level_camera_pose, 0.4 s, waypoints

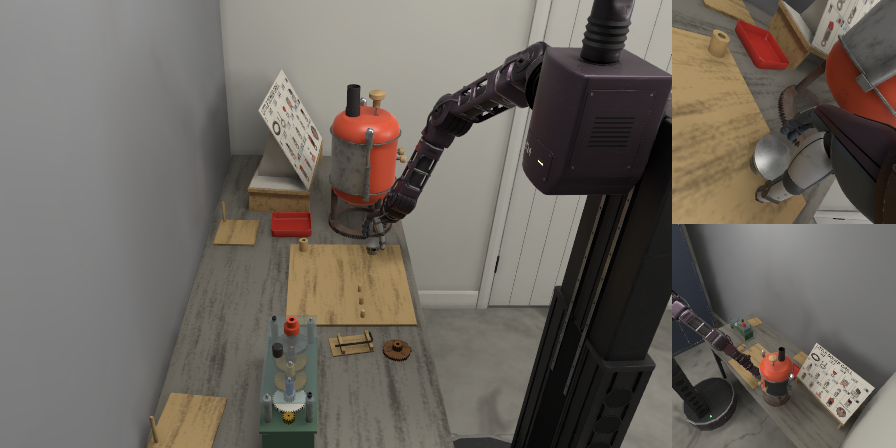R 136 930 1427, 0 100 0, -52 0 85, 68, tips 12 -1 105, 19 79 106, 5 79 106, -8 34 55, -18 32 50. Base. Camera 983, 1 52 85, 100 -3 0
R534732607500600500448500585068t500500500i500500500m500500500r500500500l500500500 B500500500

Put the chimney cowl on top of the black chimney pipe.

R534734607500600500447500585068 B501500500
